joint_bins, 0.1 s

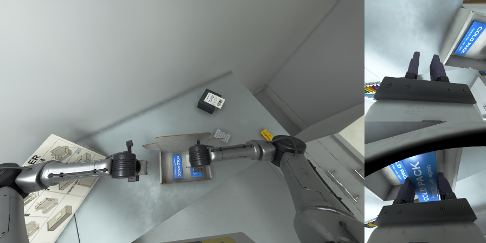R joints 45 32 -88 125 46 -94 93, 294 -77 111, 0 0 -100, -3 -100 0, 52. L joints 56 50 -95 137 52 -85 89, 284 180 153, 0 0 -100, -1 -100 0, 27. Torso joints 444. Base. Head -6 66. Camera 219 -6 789, 40 -4 -91, -11 -99 0

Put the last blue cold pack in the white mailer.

128 127 128 128 128 128 128 127 128 128 128 128 128 128 128 73 128 128 128 128 128 128
